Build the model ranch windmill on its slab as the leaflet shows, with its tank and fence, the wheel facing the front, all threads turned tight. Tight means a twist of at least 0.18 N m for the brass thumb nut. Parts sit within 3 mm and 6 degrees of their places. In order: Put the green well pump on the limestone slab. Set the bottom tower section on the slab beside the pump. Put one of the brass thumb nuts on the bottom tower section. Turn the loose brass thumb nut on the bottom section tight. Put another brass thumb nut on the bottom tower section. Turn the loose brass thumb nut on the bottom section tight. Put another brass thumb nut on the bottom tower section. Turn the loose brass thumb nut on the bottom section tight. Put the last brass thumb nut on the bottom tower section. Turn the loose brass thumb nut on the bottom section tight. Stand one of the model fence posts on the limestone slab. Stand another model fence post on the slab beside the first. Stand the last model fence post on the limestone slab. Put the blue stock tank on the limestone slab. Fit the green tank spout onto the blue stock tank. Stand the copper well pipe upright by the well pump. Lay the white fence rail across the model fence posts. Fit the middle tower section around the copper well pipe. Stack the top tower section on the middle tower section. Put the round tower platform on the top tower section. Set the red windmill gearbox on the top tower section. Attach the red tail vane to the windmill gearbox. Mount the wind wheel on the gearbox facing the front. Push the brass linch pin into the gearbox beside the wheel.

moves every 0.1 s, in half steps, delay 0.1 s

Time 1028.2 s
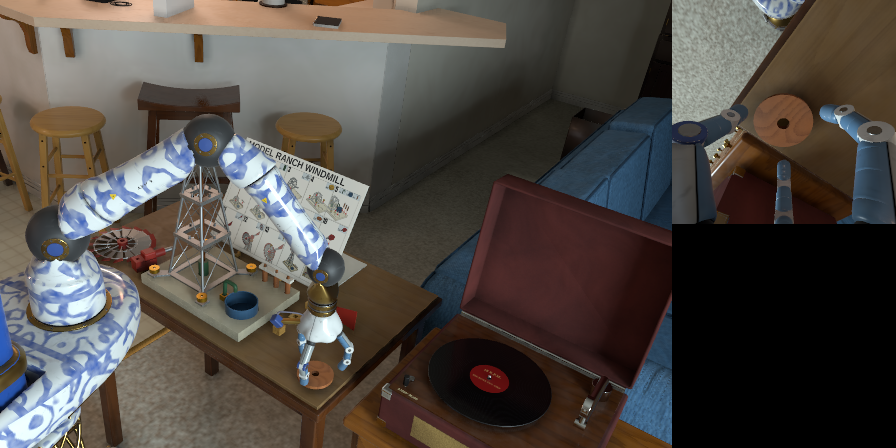C531 R511740507501600500545500589091t500447646i546527646m454526647e454623520

R502530499
R500522500
R500512500
hold
hold
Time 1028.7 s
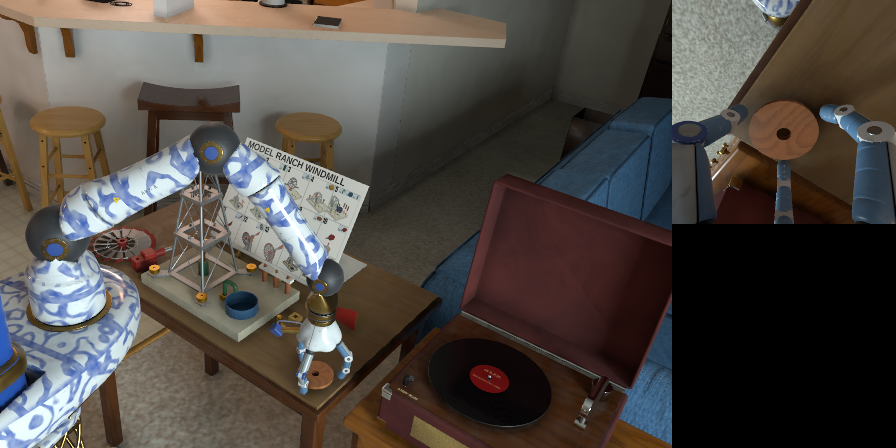C531 R512746506501600500546500589091t500447646i546527646m454526647e456626519

hold
Rt500505500i496497500m504498500
hold
Rt500505500i496497500m504498500
Rt500505500i495498500m504498500
Rt500505500i495498500m504497500
Rt500505500i495498500m504497500
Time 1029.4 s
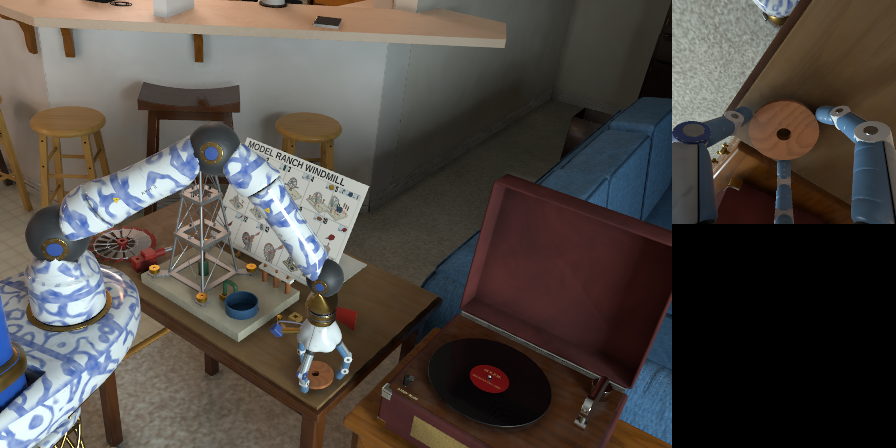C531 R512746506501600500546500589079t500453647i541524647m458524647e456626519

Rt500505500i496497500m504497500
Rt500501500i500499500m504498500
Rt500502500i497498500
Rt500507499i490495499m509495499
Rt500512498i484492497m514492497
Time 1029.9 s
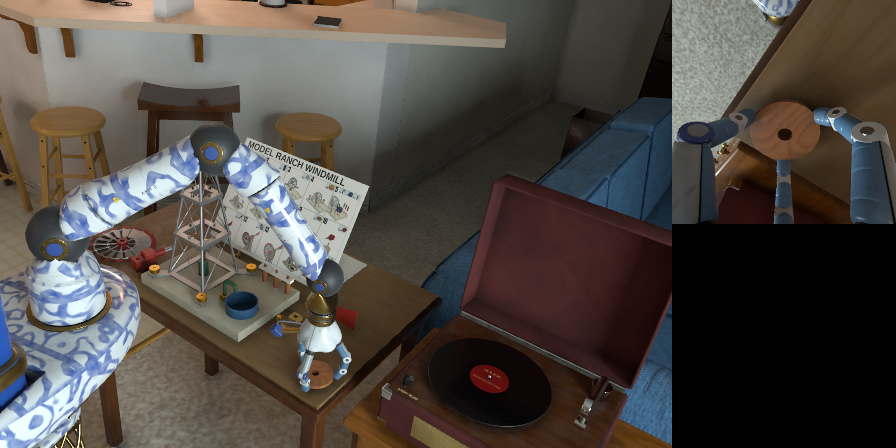C531 R512746506501600500546500589072t500456647i539522647m462522647e456626519

Ri484491497
Rm514493497
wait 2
R498476501
R494448506
R485426514
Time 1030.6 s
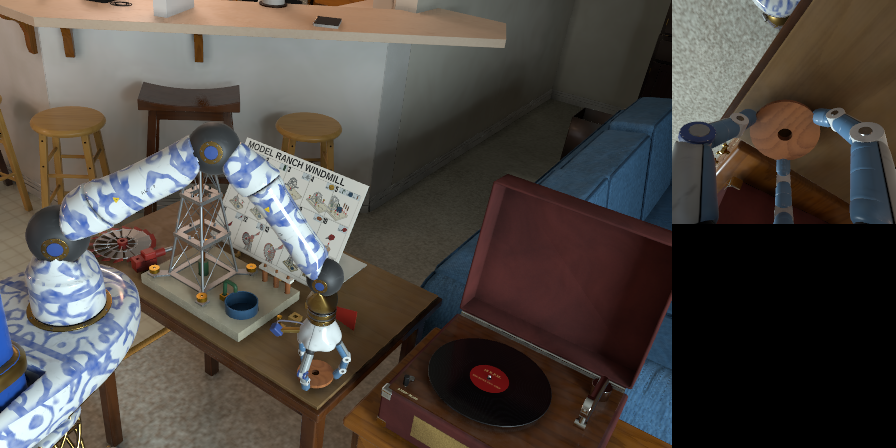C531 R511743507501600500546500589071t500457647i538522647m462521647e453623520

R474416523501502502500
R467410534
R461410540
R458412547
R456414551
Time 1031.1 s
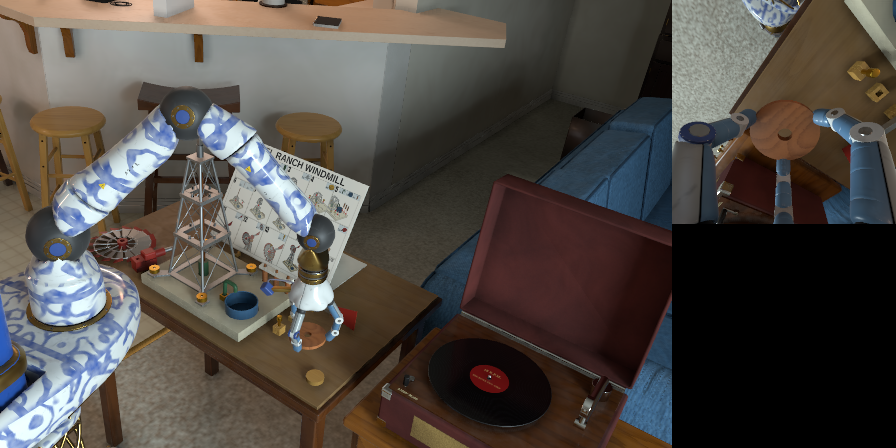C531 R503720515501600501547499588070t500457647i538522647m462521647e438606523

R456414551
R454416552
R454418554498502501500
R455420556m515494497
R453420557
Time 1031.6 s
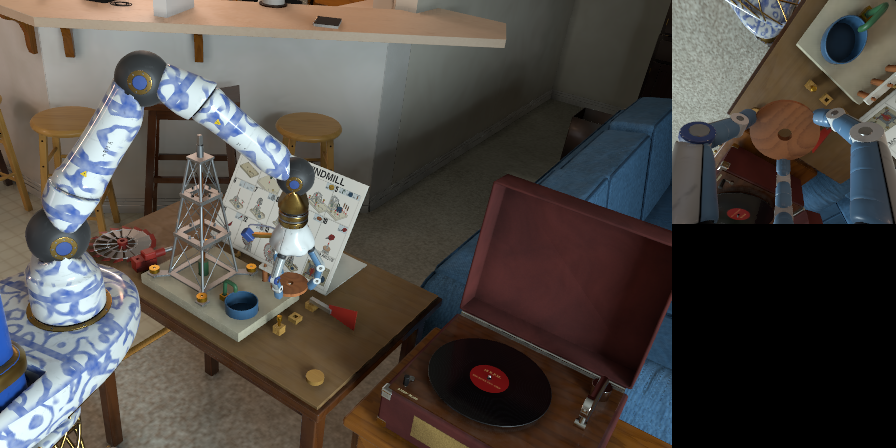C531 R491698529501600500547499588070t500457647i538522647m462521647e419595524

R453420557
R451422558501500502500
R451424558
R451424558
R452422560
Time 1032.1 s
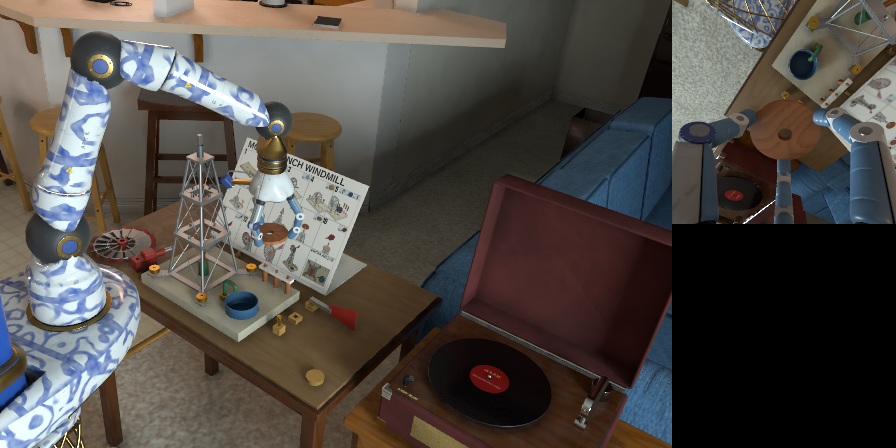C531 R479677545501600501548499588070t500457647i538522647m463521647e404589520

R452426560
R449428562
R447428563
R447430563
R446432564
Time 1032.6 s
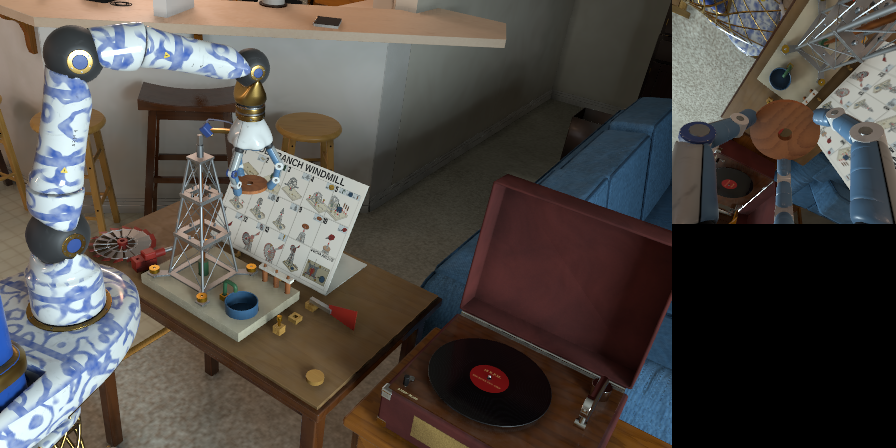C531 R465657561501600501548499588070t500457647i538522647m463521647e397587517

R444434565
R438440564501498502500
R434446564
R430460562
R430474558499498503500
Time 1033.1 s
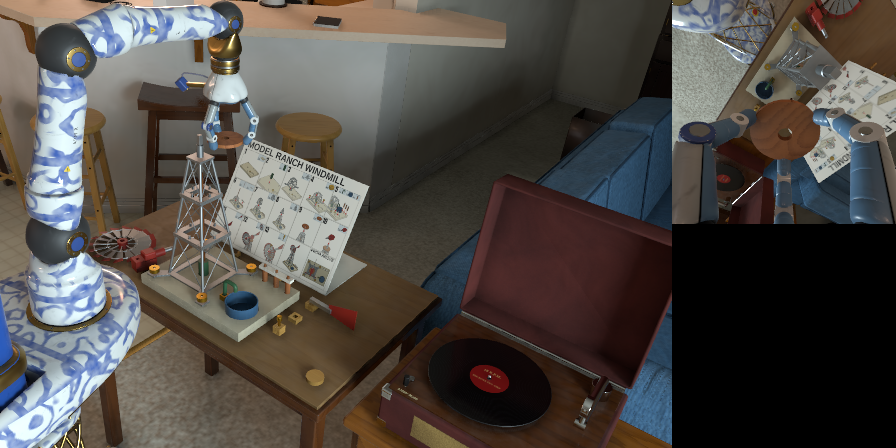C531 R451642577501600501547498588070t500457647i538522647m463521647e394587518

R439496545499496503500
R452514532500496500500
R472526520
R488530507501498502500
R498520501
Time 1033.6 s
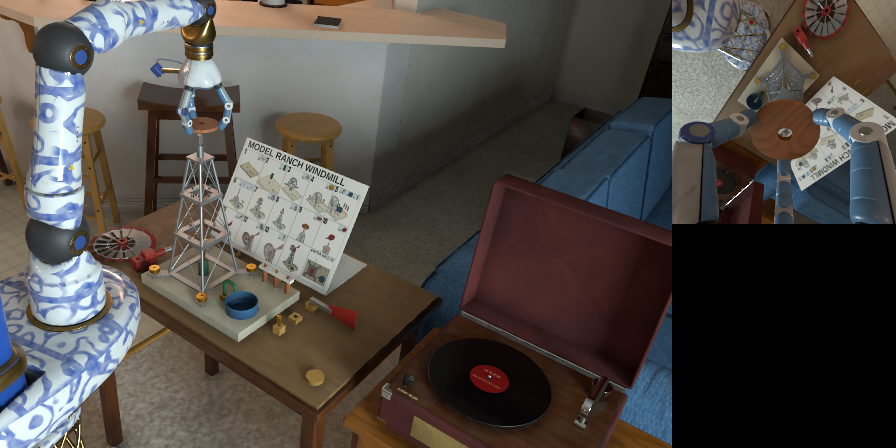C531 R437643588501600501545499589070t500457647i538522647m463521647e393587520

R502506499
hold
R500500500
hold
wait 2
R500502500
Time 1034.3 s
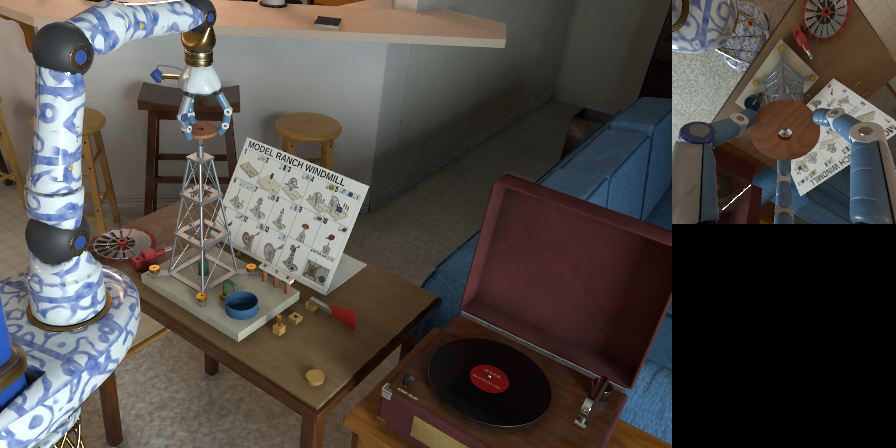C531 R437645588500600501545499589070t500457647i538522647m463521647e393587520

R497506499
R497506499
R499504498
R500504500
R500504500
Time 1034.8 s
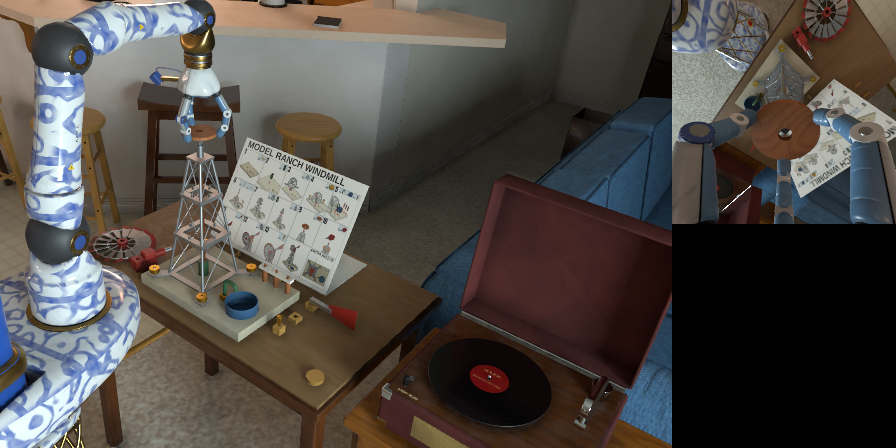C531 R436646588500600501545499589070t500457647i538522647m463521647e392587520

R500506500
R502510499
R502512499
R500510500
R500510500
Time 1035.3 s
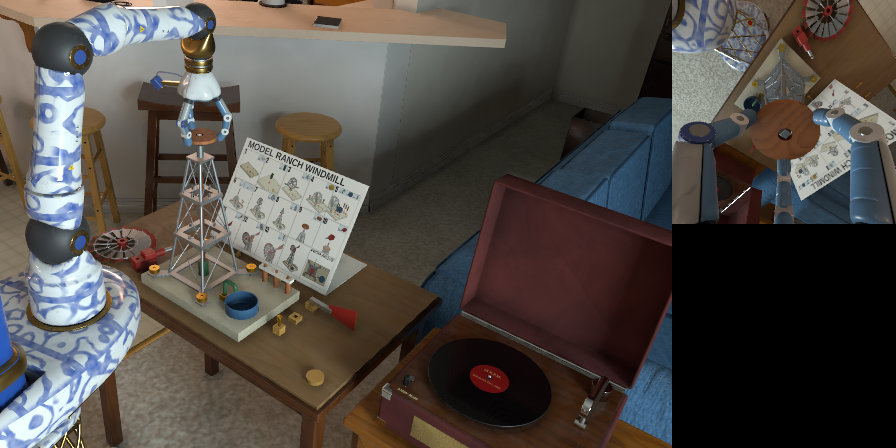C531 R436649588500600501545499589070t500457647i538522647m463521647e392587520

R500512500
R500512500502500496500
R497510499503500489500
R494508499502500485500
R494506499502500485500
